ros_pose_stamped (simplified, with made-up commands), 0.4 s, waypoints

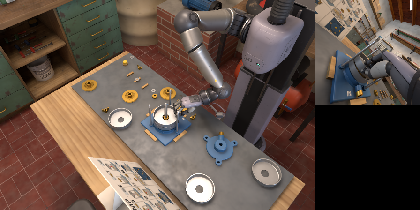R 491 -82 948, 42 -29 -86, 74 -44 51, 0, tips 13 36 103, 18 46 105, 3 43 105, -11 47 102. Base. Camera 938 305 1755, -41 -47 -78, -73 68 -3
pose: {position: {x: 0.4906, y: -0.0825, z: 0.9482}, orientation: {x: 0.841, y: 0.471, z: 0.115, w: 0.239}}
gripper: {position: 0.0000}
thumb: {thumb_x: 0.0132, thumb_y: 0.0358, thumb_z: 0.1033}
index: {index_x: 0.0178, index_y: 0.0457, index_z: 0.1051}
middle: {middle_x: 0.0032, middle_y: 0.0432, middle_z: 0.1051}
ring: {ring_x: -0.0109, ring_y: 0.0473, ring_z: 0.1019}
base: {forward: 0.0000, left: 0.0000, turn_left: 0.000}

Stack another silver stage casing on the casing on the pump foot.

pose: {position: {x: 0.4903, y: -0.0824, z: 0.9529}, orientation: {x: 0.840, y: 0.471, z: 0.116, w: 0.242}}
thumb: {thumb_x: 0.0103, thumb_y: 0.0650, thumb_z: 0.0862}
index: {index_x: 0.0153, index_y: 0.0230, index_z: 0.0922}
middle: {middle_x: 0.0040, middle_y: 0.0328, middle_z: 0.0984}
ring: {ring_x: -0.0096, ring_y: 0.0425, ring_z: 0.1000}
base: {forward: -0.0003, left: 0.0001, turn_left: 0.000}
